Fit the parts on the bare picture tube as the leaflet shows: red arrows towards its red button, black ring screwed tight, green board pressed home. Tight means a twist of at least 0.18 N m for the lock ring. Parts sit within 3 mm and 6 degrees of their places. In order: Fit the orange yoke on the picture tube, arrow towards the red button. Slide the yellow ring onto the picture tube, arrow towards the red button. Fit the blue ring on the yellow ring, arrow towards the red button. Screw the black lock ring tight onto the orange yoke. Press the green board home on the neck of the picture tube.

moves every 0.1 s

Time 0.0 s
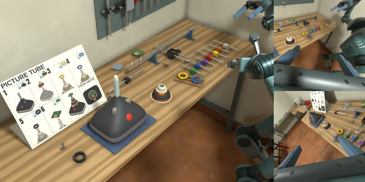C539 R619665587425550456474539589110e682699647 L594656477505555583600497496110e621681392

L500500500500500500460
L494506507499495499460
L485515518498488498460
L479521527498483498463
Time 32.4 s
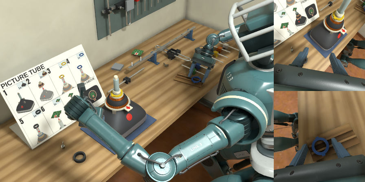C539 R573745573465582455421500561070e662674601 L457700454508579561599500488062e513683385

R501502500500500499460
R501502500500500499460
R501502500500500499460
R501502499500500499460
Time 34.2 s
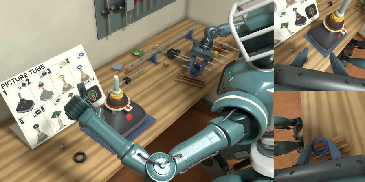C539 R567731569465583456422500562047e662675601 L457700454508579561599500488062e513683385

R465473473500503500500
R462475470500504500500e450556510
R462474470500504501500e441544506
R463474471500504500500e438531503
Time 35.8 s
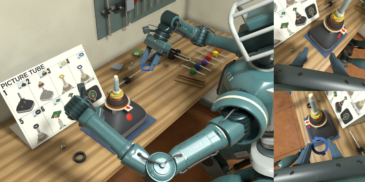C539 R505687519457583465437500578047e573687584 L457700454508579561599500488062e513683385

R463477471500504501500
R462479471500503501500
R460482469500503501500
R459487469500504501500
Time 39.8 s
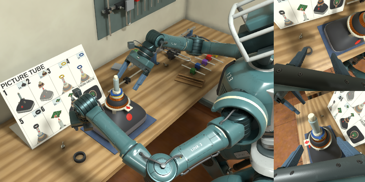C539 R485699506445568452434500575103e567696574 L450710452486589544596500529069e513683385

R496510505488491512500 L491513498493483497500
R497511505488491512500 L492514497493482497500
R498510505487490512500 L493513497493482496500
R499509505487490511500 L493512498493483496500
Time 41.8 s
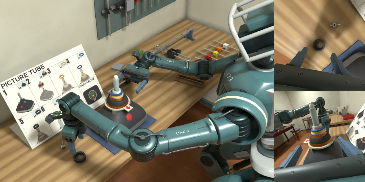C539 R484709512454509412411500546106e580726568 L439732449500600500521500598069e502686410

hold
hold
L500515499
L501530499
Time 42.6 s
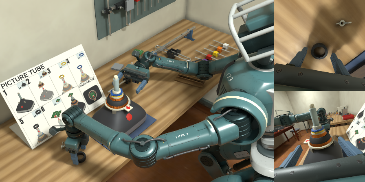C539 R484709512454509412411500546106e580726568 L439748449500600500521500598069e503692410

L500511500
hold
hold
L500499500500500499460
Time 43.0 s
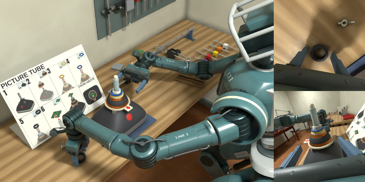C539 R484709512454509412411500546106e580726568 L439750448500600500521500598069e503693410

L499500500500500499460
L500500500500500500460
L500500500500500500460
L500500500500500500460
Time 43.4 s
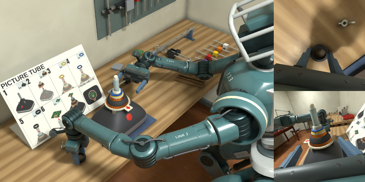C539 R484709512454509412411500546106e580726568 L439750448501600500521500598049e503693410

L500500501500500500490
L500500500500500500490
L500500500500500500490
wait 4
L500485500
L501470501500499500500
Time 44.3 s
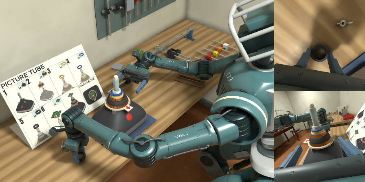C539 R484710512454509412411500546106e580726568 L439746449500600500521500598049e503692410

L504459505500494500500
L508458510500489500500e498481499
L513456517500486500500
L517455521500484500500
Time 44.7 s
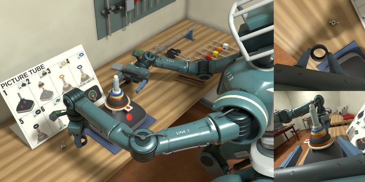C539 R484709512454509412411500546106e580726568 L443728454500600500505500600049e502684409

L518455523500483500500
L518454523500483500500
Re500500501 L518455523500483500500e497478512
L518456523500483499500e498470513
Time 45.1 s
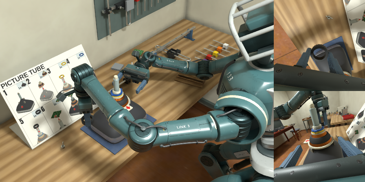C539 R484710512454509412411500546106e580726568 L451709464500600500480500598049e501677413

Re499502497 L518454523500482500500e501462512
L518454523500482500500e504459512
L518455522500483500500e506459514
L518456523500483500500e508460517
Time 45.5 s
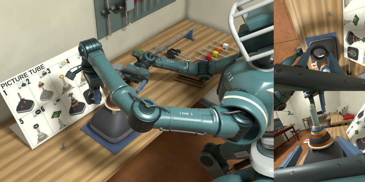C539 R484709512454509412411500546106e580726567 L458689474500600499456500590049e502661418

L521459527500483500500e510460520
L523466531500483500500e513462522
L527476535501483500500e511470522
L529487537501484500500e508482521
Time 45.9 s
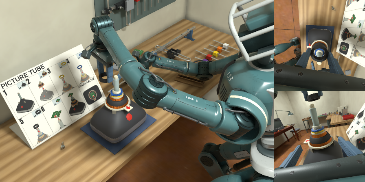C539 R484709512454509412411500546106e580726567 L469676488500600500435500576049e507645427

L524497531500487500500
L517502522500491500500
L510503513501495500500
L505502507501497500500
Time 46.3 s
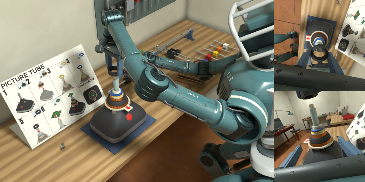C539 R484709512454509412411500546106e580726567 L475677496500600500426500568049e508643433

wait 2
L500500500
hold
R499501498 L500502500500500499506
R495503490 L501513500
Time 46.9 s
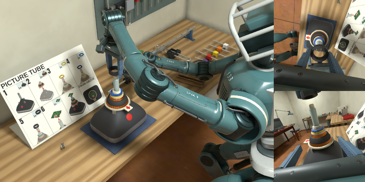C539 R484710511454509412411500546106e580726567 L475677497500600500426500567049e508643433

R490505481 L501525500500500499500
R488506476 L500535499
R488505476 L500539500
R489503480 L500534500
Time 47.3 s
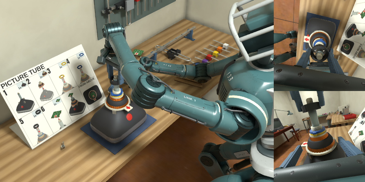C539 R479712502454509411411500546106e576726562 L475690496501600500426501567049e505649430

R490501482 L500527500
R492500484 L500520500
R493500485 L500516500500500500506
R495500491 L500508500
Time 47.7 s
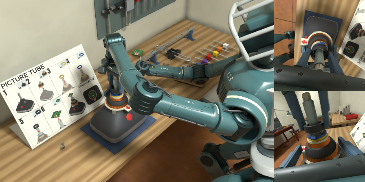C539 R476712495454509411411500546106e572724557 L475700497501600500426501567049e504653428

R498501497
hold
R500500500500500500497
R500500500
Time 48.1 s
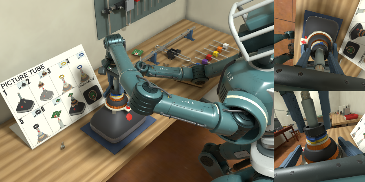C539 R475712495454509412411500546103e572724556 L476700497501600500426501567049e504653428

R500500500500499500497
hold
R500500500500500500497
R500500500
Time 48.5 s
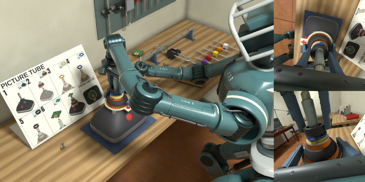C539 R475712495455509411411500545097e572724556 L476700497501600500426501567049e504653428

R500500500500500500497
hold
R500500500500500500497
hold
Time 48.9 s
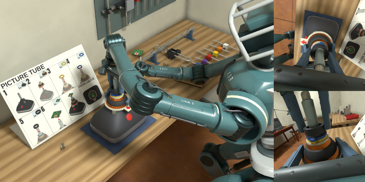C539 R475712495455509411411500545091e572724556 L476700497501600500426501567049e504653428

R500500500500500500497
hold
R500502500500500500497
hold
R500502500500500500497
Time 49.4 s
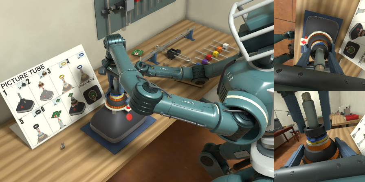C539 R475712495455508411411500546088e572724556 L476700497501600500426501567049e504653428

R500502500501500499497
R500503500501500499497
R500503500501500500497
R500503500500500500497
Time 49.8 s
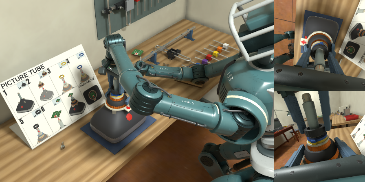C539 R475711495455508411411500546087e572724556 L476700497501600500426501567049e504653428

R500504500500500499497
R500504500501500499497 L500502500500504500490
R500504500501500499497 L500502500500522500500
L500502500500542499500
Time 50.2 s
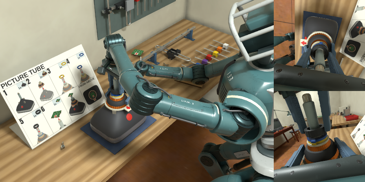C539 R475711495454508411411500546086e572724556 L476700497501600500434501575049e504653428

R500504500501500499497 L500501500499553499500
L500501500499555499500
L500501500499555499500
R500504500501500499497 L499501500499555499500
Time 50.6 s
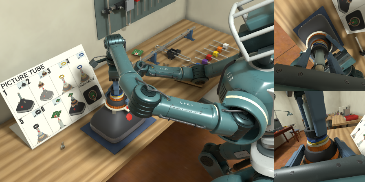C539 R475711495454508411411500546085e572724557 L476700496501600500507500600049e503656428

L499501500499555499500e500502500
L499501500499555500500
L499501500499555500500
R500504500501500499497 L499501500499555500500
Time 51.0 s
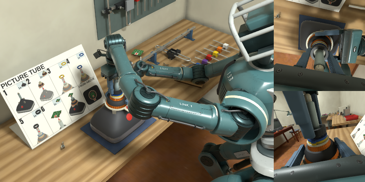C539 R475711495454508411411500546085e572724557 L476700496501600499577500564049e502657428

L499501500499554500500
L500501501499555500500
L500501501499554500500
R500505500500500500497 L500501501499555501500
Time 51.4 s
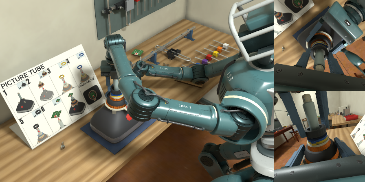C539 R475711495454508411411500546085e572724557 L475700496501600499600499491049e502659428

L500501501499555501500
R499505499501499499497 L500501501500555500500
L500500501500555500500e500500499
R499505499501500499500 L500500501500555500500
